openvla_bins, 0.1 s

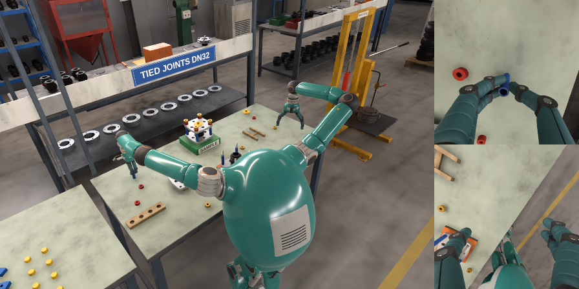R 423 -114 1688, 5 82 57, 96 12 -26, 121, tips 0 -70 145, 12 68 146, -12 68 147. L -488 152 1673, 5 82 58, -60 -44 67, 5, tips 0 11 144, 12 -9 146, -12 -13 146. Base. Camera 1111, -5 -82 -57

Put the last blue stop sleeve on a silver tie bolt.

128 128 128 128 128 128 243 128 128 128 128 128 128 128 128 128 130 121 123 128 128 128 0 128 129 128 128 127 128 128 128 128 128 128 128
